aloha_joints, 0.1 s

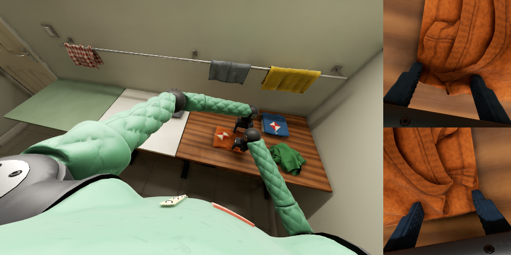R joints 5 25 -24 113 25 -98 31, 601 -203 20, 11 6 -99, 1 -100 -6, 64. L joints 66 1 -100 66 76 -77 -111, 742 -204 21, -10 6 -99, 1 100 6, 65. Torso joints 856. Base. Camera 135 13 826, 57 14 -81, 24 -97 0
[1.155, 0.020, -1.741, 1.157, 1.318, -1.342, -1.938, 0.59, 0.079, 0.431, -0.417, 1.973, 0.434, -1.710, 0.542, 0.59, 0.856, 0.000, 0.000, 0.000]

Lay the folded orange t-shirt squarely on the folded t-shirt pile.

[1.150, 0.018, -1.742, 1.146, 1.317, -1.338, -1.945, 0.58, 0.079, 0.430, -0.419, 1.964, 0.431, -1.701, 0.539, 0.59, 0.856, 0.000, 0.000, 0.000]
